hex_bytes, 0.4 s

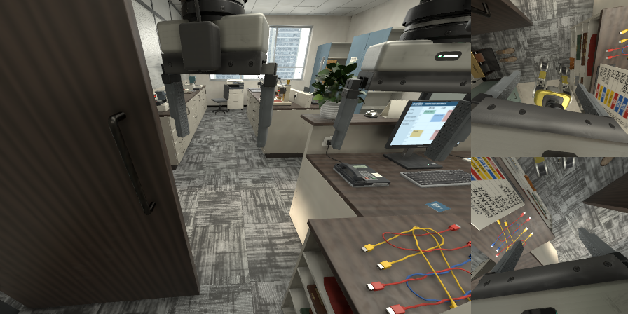R 215 96 206, 0 100 0, -96 0 29, 110. L -23 79 212, 0 100 0, 96 0 -29, 110. Base. Head 17 29. Camera 511, 0 49 87, 100 0 0

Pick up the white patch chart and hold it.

8008008008008008000008008008008008008000007E580073F800800
